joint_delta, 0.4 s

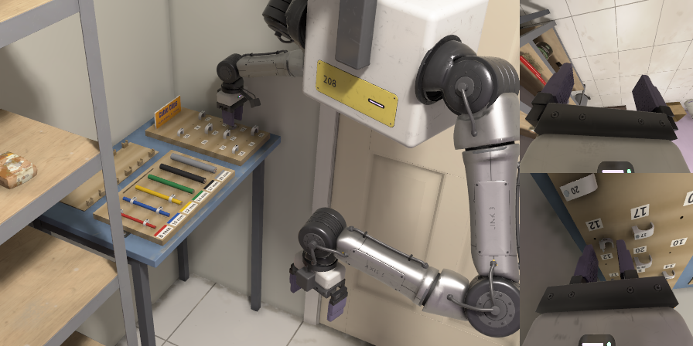R joints -50 16 64 77 53 -72 4, -145 -665 856, 0 0 -100, 97 26 0, 32. L joints 18 33 -64 124 31 -100 71, 275 110 933, 0 0 -100, 0 100 0, 94. Torso joints 526. Base. Camera 1010 741 1903, -55 -61 -57, -75 66 2

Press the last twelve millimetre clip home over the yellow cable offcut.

R521502488461491525491500 B500500500
